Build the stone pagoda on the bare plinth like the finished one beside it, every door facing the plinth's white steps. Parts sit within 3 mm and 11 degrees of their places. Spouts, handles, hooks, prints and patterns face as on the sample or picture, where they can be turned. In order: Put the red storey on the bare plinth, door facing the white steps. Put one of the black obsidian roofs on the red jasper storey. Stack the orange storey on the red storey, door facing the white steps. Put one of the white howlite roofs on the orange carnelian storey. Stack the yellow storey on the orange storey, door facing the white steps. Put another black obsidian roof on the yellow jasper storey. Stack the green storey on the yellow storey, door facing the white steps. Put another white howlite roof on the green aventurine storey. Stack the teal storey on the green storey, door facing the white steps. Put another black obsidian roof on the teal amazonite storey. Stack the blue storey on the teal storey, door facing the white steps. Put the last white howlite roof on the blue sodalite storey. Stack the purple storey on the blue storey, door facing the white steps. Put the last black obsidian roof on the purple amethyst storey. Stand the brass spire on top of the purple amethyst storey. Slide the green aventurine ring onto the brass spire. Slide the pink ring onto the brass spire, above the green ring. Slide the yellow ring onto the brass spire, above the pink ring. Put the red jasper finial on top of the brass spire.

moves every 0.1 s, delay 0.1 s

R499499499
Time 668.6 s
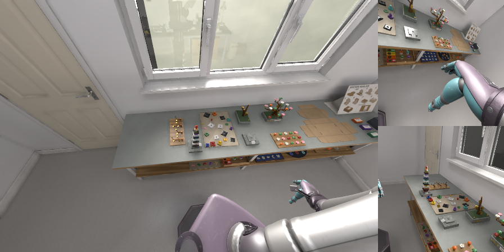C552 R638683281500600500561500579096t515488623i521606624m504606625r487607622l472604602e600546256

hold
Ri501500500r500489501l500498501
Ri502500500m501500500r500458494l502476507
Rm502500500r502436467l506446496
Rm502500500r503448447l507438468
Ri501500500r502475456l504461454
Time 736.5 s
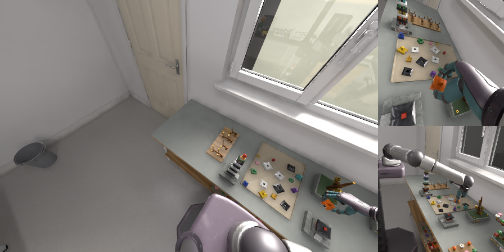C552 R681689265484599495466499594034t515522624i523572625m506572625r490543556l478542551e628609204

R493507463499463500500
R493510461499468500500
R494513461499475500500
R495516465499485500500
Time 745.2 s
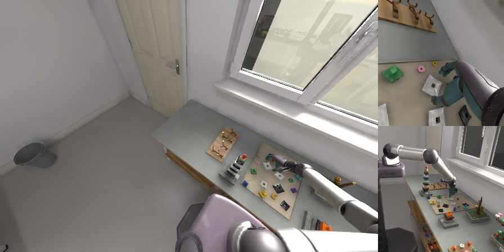C552 R643715330500600500490500600065t515507624i524587626m506587625r490540566l479539559e633608236

R498520501
R498525502
R498523501
R499517500
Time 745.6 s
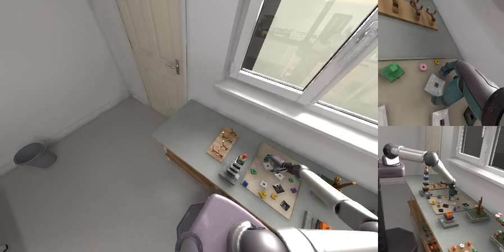C552 R643723331499600500490500600065t515507624i524587626m506587625r490540566l479539559e633614237

R499509500
hold
hold
Rm500500501
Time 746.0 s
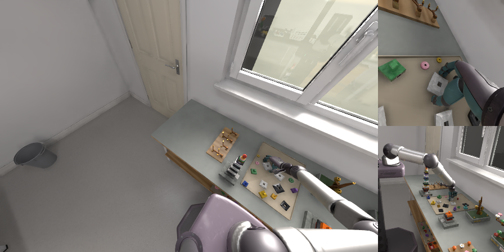C552 R643725331500600500490500600065t515507624i524586625m506587625r490540566l479539559e633616238

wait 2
Rt500507501i500496500m500495501
Rm500495500
Ri500496500
Rt500504500i500495500m500495500
Ri500495500m500495500
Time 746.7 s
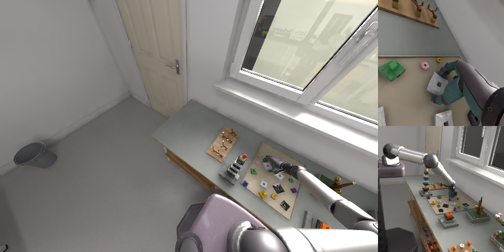C552 R643725331500600500490500600057t515510625i524582626m506582625r490540566l479539559e633616238

Rt500498500i500495500m500495500
Ri500495500m500495500
Ri500500499m500495500
Ri500501500m500498500
Rt501505500i500498500
Rt501510499i500494500m500496499r500500498l500500498
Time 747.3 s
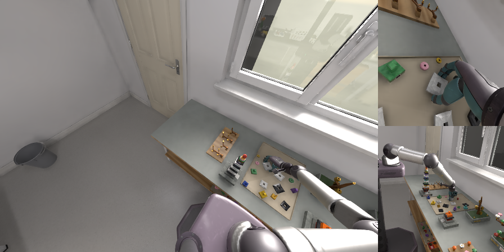C552 R643725331500600500490500600055t515509625i524579625m506579625r490540566l479539559e633616238

Rt501514499i499492499m500493499r500500497
Rt501513499i499494499l501500497
Rt501514499i499492499m500492499r500500497
Rr500500497l501501498
Rl500500498
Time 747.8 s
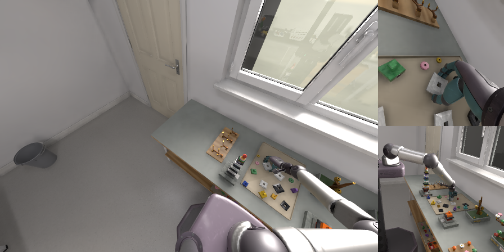C552 R643725331500600500490500600052t515510625i523577625m507578625r490540563l479539556e633616238

Rr500500497l500500498
hold
R499499499r500501497l500501498
R499494499
R499486499
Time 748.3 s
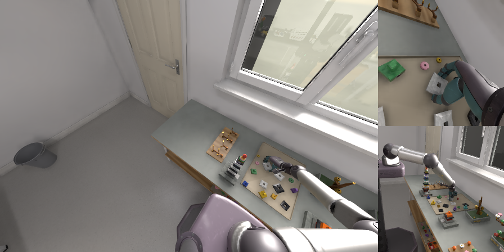C552 R643725331500600500490500600052t515510625i524577625m507577625r490540558l479540553e633616238

R499474499r500501498l500501498
R499470499
R499472499
R499481499r499502499
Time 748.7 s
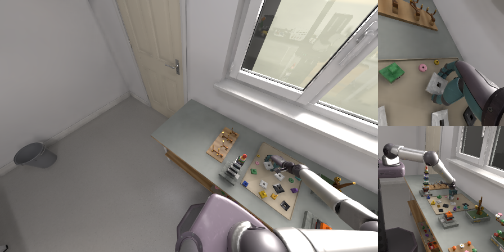C552 R643719331500600500490500600052t515510625i524577625m507577626r490541556l478541551e633611237

R499489500
hold
hold
hold
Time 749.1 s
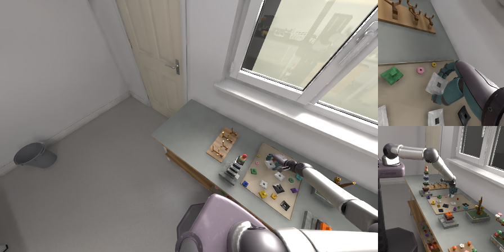C552 R643714331500600500490500600052t515510625i524577625m507577626r490543556l478541551e633607237

R500494498
R502488494
R506479483
R511472470500502500500
R518469453500507500500
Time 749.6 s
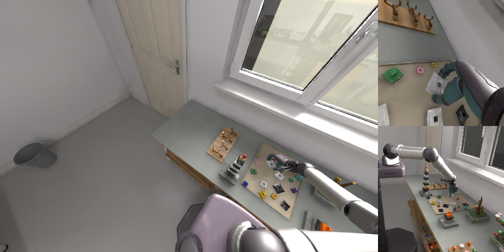C552 R643711329500600500490500600052t515510625i524577625m507577626r490543556l478541551e633604234

R523469440500513500500
R527472431500519500500
R528474427500522500500
R529476426500524500500
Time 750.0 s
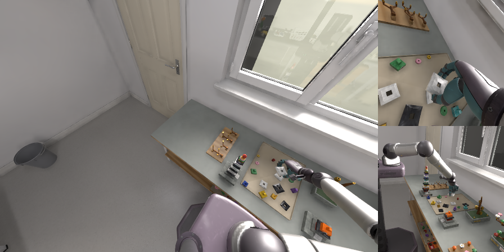C552 R650702312500600500502500600052t515510625i524577625m507577626r490543556l478541551e631594220

R529477425500524499500
R529478425500524499500
R529478425500524500500
R529479425500524500500
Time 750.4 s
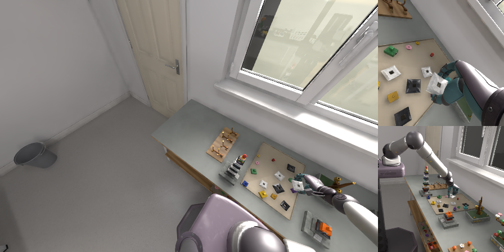C552 R661693286501600501531499595052t515510625i524577625m507577626r490543556l478541551e621581200

R528480425499524500500
R527485428499522500500
R525489433499519500500
R522497441500514500500t500514498i500493499m499493498
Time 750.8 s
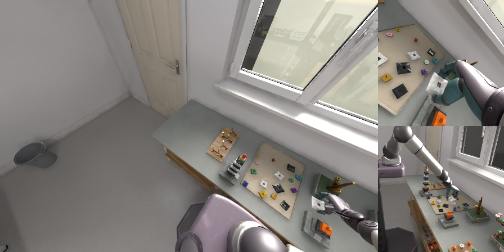C552 R669688265501600500553500585052t515510625i524577625m507577626r490543556l478541551e614576192

R519503450500509499500
R514509461
R511512471
R506512482
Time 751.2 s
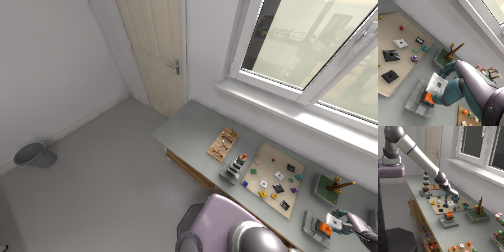C552 R676688247501600500563499578052t515510624i524577625m506577625r490543556l478541551e609578183

R504509489
hold
R500502498
hold
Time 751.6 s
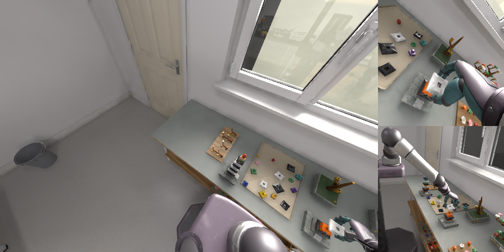C552 R678692242501600500563499578052t515510624i524577625m506577625r490543556l478541551e608583179

hold
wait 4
R498499501
hold
hold
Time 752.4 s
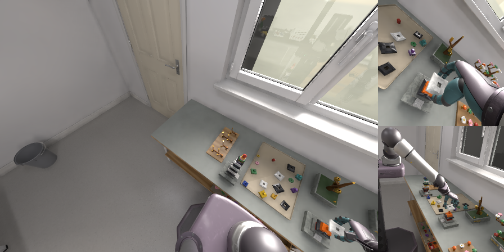C552 R678692242501600500563499577052t515510624i524577625m506577625r490543556l478541551e609583180

hold
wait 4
R500503499
R500508499
R501515498
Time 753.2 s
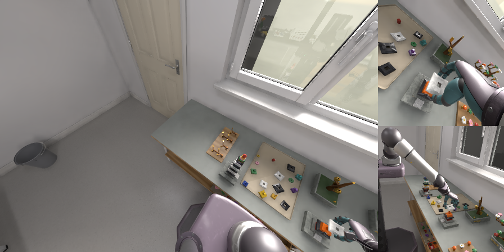C552 R678693242501600500563499577052t515510624i524577625m506577625r490543556l478541551e609583179

R500519499
R500517499
R499514500
R499508500
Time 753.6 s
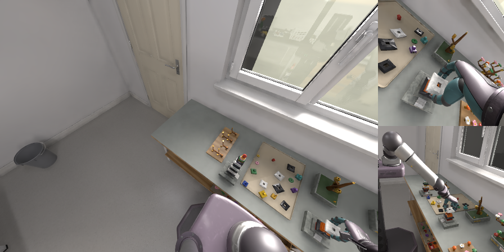C552 R678698242501600500563499577052t515510624i524577625m506577625r490543556l478541551e610587179

R499506500
R499503500
hold
hold
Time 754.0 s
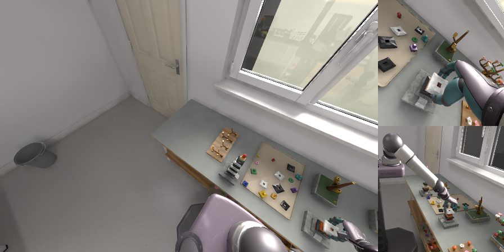C552 R678701242501600500563499577052t515510624i524577625m506577625r490543556l478541551e611589179

hold
R499504500
R499508500
R499511500
R499509500
R499506500
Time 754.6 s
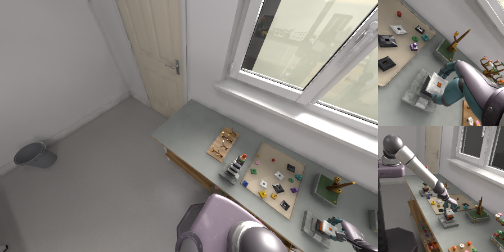C552 R678703242501600500563499577052t515510624i524577625m506577625r490543556l478541551e611591179

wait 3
Rt500507500i499497500m500497499
Rt500501500i500500501m500500501
R499500500t500498500i500502500m500502500
Rt500496500i500504500m500504500
Rt500494500i500509499m500509499r500499502l500499501
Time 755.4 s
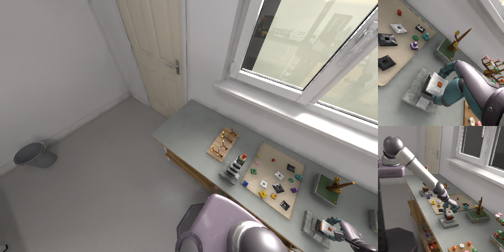C552 R678704242501600500563499577056t514507624i524579625m506579625r490543556l478541551e612592179

Rt500496500i500508500m500508500r501497503l501497503
Rt500501500i500505500m500505500r500498506l501498505
Rr500499504
Rr500500503
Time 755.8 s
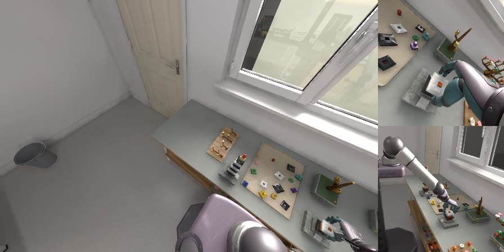C552 R678704242501600500563499577066t515505624i524586625m506586625r490540561l479539555e612592179

Rr500500502l500501503
Rt500501500r500500502
R499499500r500500502l500500503
R499495500r500500502
R499490500r500500502
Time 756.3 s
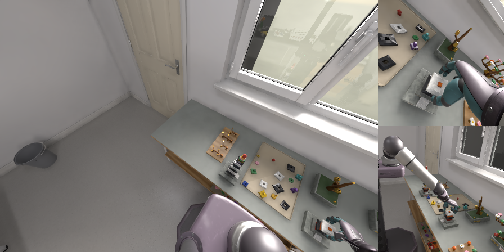C552 R678704242501600500563499577064t515507624i524586625m506586625r490541563l478540558e612592179

R498481500t500506500i500495500m500495500r500500502
R498473501500499500500
R491471506500497501500t500506500i500495500m500495500
R480475514500493500500t500505500i500495500m500495500
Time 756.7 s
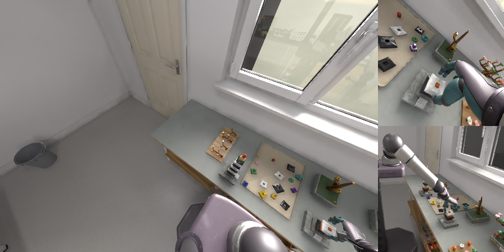C552 R678698242501600500563499578055t515512624i524582625m506582625r490540566l478539559e610587179

R464485525500485500500t500504500i500495500m500495500e491491495
R448495536500476500500t500502500i500499500m500499500e494502493
R437503544500468501500t501506500i500497500m500497500r500500499l501500499e498512492
R430509548500464501500t500501500i500499500m500499500r500500501l501500500e504517497
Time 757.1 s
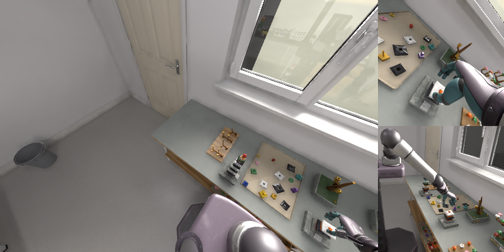C552 R667693250501600500548500588047t515516624i524578625m506578625r490540566l478539559e608584178

R427513550500462501500t501506500i500496500m500496500r500500499l500500499e511521504
R426515550500461500500t500499500i500501500m501500500r500500501l500500501e516522511
R428517549500461500500i500501500m500501500e521522518
R431520547500463500500e525524525
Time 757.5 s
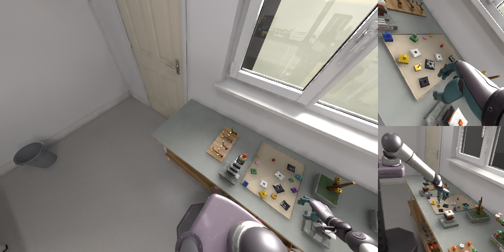C552 R647697264500600500514500599041t515520624i524575625m506575625r490540565l479539559e610589179

R437523543500468501500
R445526537500475501500t500499500
R456528529500483501500
R468528521
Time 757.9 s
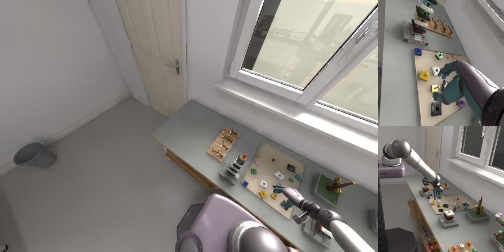C552 R624705280500600500474500596045t515517624i524577625m506577625r490540566l479539560e621597190

R479526513
R489520507
R495513503
hold
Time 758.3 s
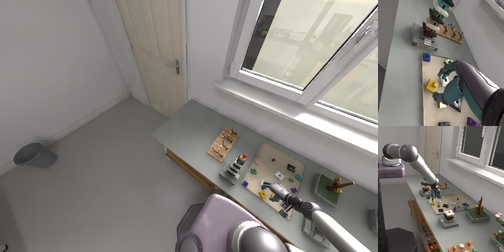C552 R618713284499600500468500595045t515517624i524577625m506577625r490540566l479539560e624601195

hold
hold
R499500500
hold
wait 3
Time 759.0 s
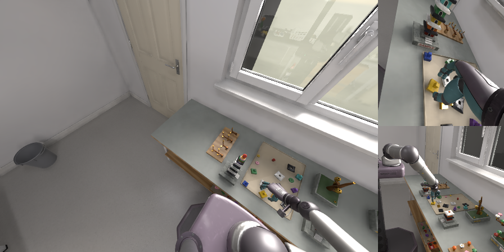C552 R618715284500600500469500595045t515517624i524577625m506577625r490540566l479539560e624602195

hold
R500505500t500503500i500498500m500499500
R500511501t500507499i500496499m500497499r500500498l500500498
R500519501t500503500i500498500m500499500r500500499l501500500
R499523501500501500500t500506500i500497500m500496500r500500498l500500499
R499521501t500502501i500496501m500496501r500500501l500500501
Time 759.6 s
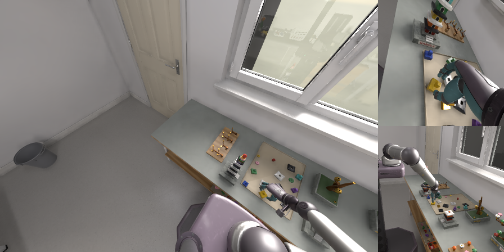C552 R618719285499600500469500595038t515522624i524574625m506575625r490540565l479539559e625607196

R499516500t500503500i500495500
R500509500t500498500i500495500m500495500
Rt500505499i500498499m500498499
Rt501513497i499495499m500496498r500500497l501500498
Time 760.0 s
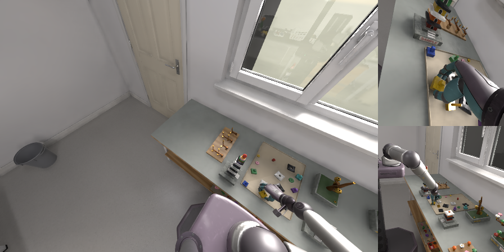C552 R618724285499600500469500595034t515521624i524570626m506571625r490540566l478539560e626610197

Rt502521495i499494498m500494497
Ri499492498r500500497l501500497
R499499500i499491498m500492498r500500497l501500497
R499495500r500500497
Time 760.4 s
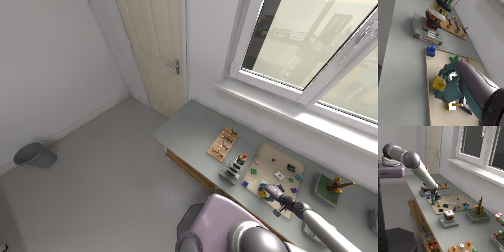C552 R618724285499600500469500595032t515524624i524571625m506571625r490540563l479539557e626610197

R499489500r500500497l500500498
R499479500r500500497l500500498
R499472500
R499472500r500501497l500501498
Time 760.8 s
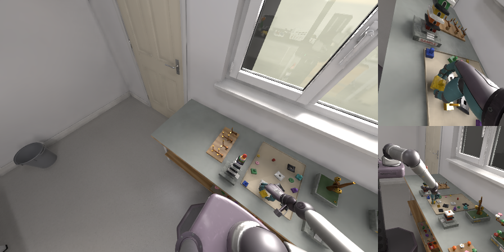C552 R618719285500600500469500595032t515524624i524571625m506571625r490540559l479539554e625606197

R499477500
R499486500
Rr499501499l500501499
hold
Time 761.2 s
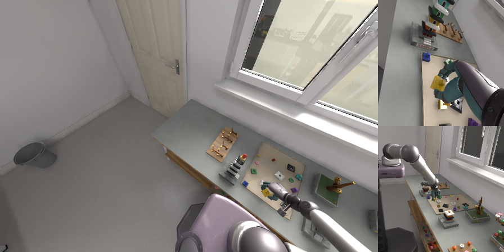C552 R618713285500600500469500595032t515524624i524571625m506571625r490541557l479541552e624601196

hold
Rr500501499l500501499
hold
R500496499
R502490498
R508482493500502499500
R516475487500505499500
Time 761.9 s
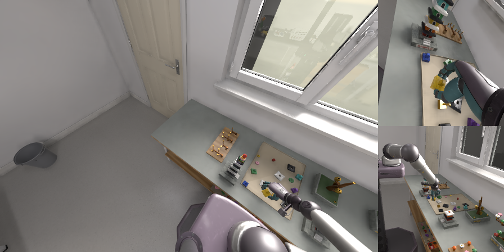C552 R618711285499600500469500595032t515524624i524571625m506571625r490542556l478542551e624599195

R523473482500512500500
R526475480500522500500
R526479480500530500500
R524483481500536500500
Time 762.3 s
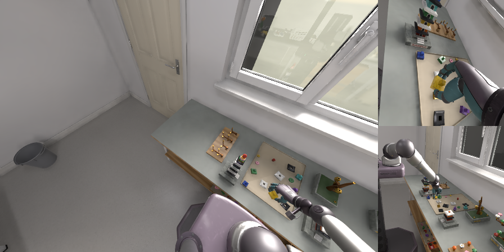C552 R624704280500600500480500598032t515524624i524571625m506571625r490542556l478542551e620593190

R523485482500538500500
R523487483500539499500
R523487483500539499500
R523488483500539499500
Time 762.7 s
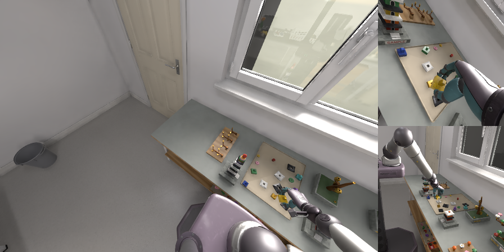C552 R633699274499600500526500597032t515524624i524571625m506571625r490542556l478542551e616575196

R523488482499539499500
R523488482499539499500
R523488482499539499500
R523488482499539500500
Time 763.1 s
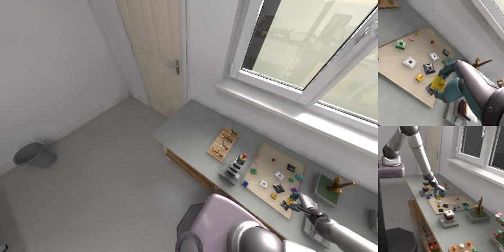C552 R641695268500600500565500576032t515524624i524571625m506571625r490542556l478542551e615563210

R523489482499539500500
R523489482499539500500
R523489483499539499500
R523489483499539499500
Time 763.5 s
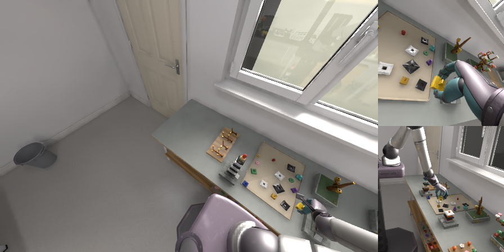C552 R648692262499600500591501542032t515524624i524571625m506571625r490542556l478542551e613556224

R523490483499539499500
R523490483500539500500e491490545
R523491483500539500500e491493545
R523492483500539500500e491496546
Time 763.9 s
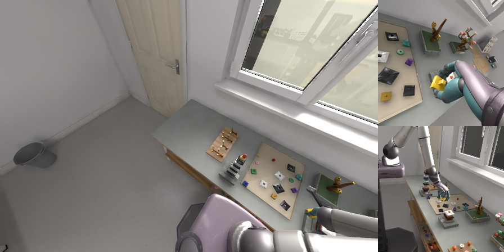C552 R655689257499600499600501504032t515524624i524571625m506571625r490542556l478542551e611553235

R523493482499539500500e492500546
R524494482499539500500e495505540
R527497480500536501500
R530501478500531501500
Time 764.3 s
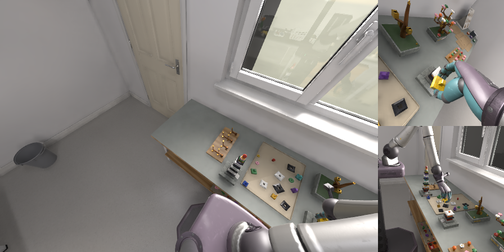C552 R664687250500600499590500456032t515524624i524571625m506571625r490542556l478542551e609553251

R530505477500522501500
R527510479500513500500
R520512484
R512511490
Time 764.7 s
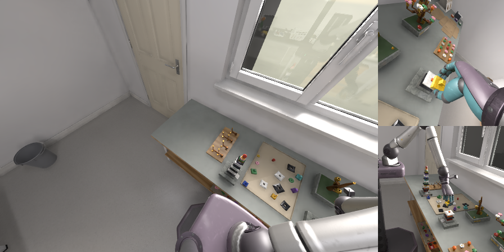C552 R674689243498600500577501436032t515524624i524571625m506571625r490542556l478542551e613558250

R506507495
hold
hold
hold
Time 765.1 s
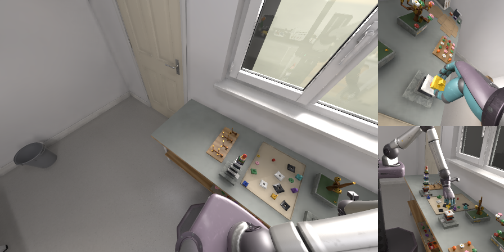C552 R676691241499600500577501436032t515524624i524571625m506571625r490542556l478542551e615560249

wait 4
R501504499
R502510498500501500500
R503517498
R502520498
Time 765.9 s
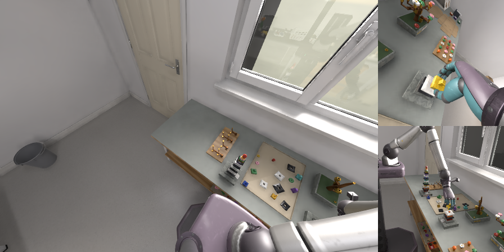C552 R677692241499600499576501436032t515524624i524571625m506571625r490542556l478542551e616561250

R501517499
R500512499
R499507500
R499504500
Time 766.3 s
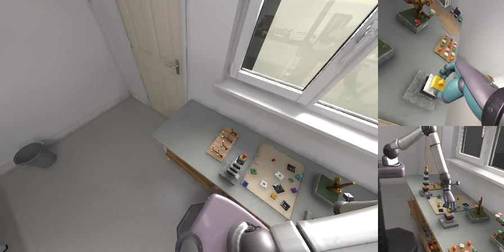C552 R677698241499600499576501435032t515524624i524571625m506571625r490542556l478542551e619566251

R498504500
R499504499
hold
hold
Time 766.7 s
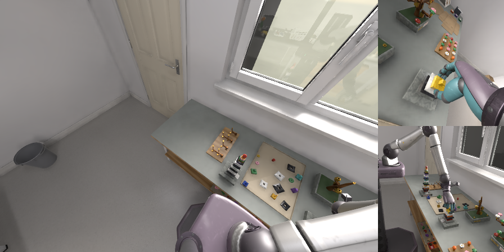C552 R677700241499600499576501435032t515524624i524571625m506571625r490542556l478542551e619567251

R499502500
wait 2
Rt501509498i500496499m500496499
Rt501500500i500499500m500499500
Rt500498500i500502500m500502500
Rt500496500i500504500m500504500
Ri500504500m500504500
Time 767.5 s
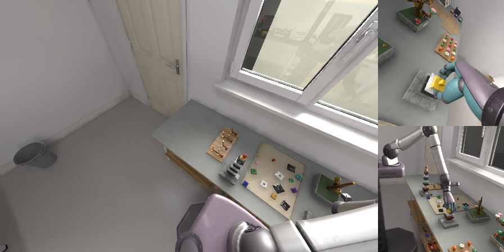C552 R677700241499600499576500435036t515522624i524572625m506572625r490542556l478542551e620568252

R499499499
Rt500498500r500500503l501498502
Ri500501500m500501500r500499504l500499503
Rr500498508l501498506
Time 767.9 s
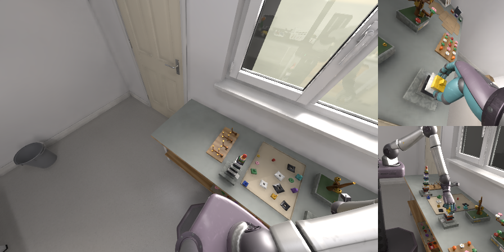C552 R677700241499600499576501435042t515519624i524575625m507576625r490542557l478541552e620568251

Rt500499500l500499503
R499498500l501498503
Rr500500502l500499503
R499495500r500500502
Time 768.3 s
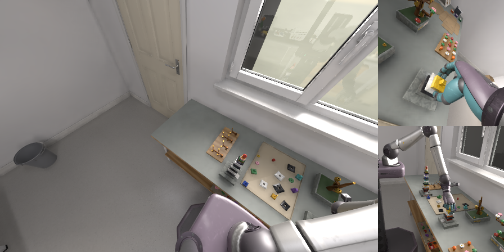C552 R677700241499600499576501435043t515518624i524576625m507576625r490540564l478539556e620568251

R499491500
R499482500
R499471499
R497465502500502500500t500491500i500509500m500509500
